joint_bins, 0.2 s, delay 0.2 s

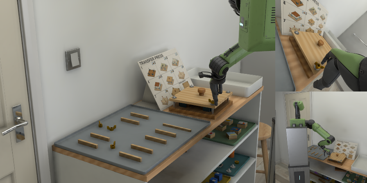R joints -53 44 127 -94 129, 105 -408 102, -7 1 -100, -17 -99 0, 42, tips 15 8 125, 15 86 126, 6 44 74, -10 41 66. Torso joints 909. Base. Camera 631 1408 766, -8 -95 -31, -100 9 -2

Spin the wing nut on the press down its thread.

128 128 128 128 128 110 128 128 128 128 128 128 128 128 128 128 128 128 128 128 128 128
